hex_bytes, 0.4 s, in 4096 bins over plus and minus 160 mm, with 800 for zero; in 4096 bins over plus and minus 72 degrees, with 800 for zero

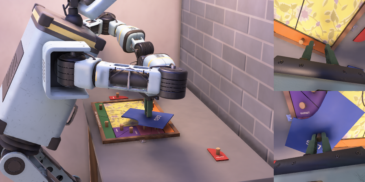R 44 618 1510, 0 100 0, -35 0 94, 15. L 30 621 1781, -1 100 -1, -45 0 89, 34. Base. Camera 696, 0 33 95, 100 0 0

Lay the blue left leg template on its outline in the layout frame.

7D3D0980B80680A625FFF463B937F97FC7FB731B1A800800800
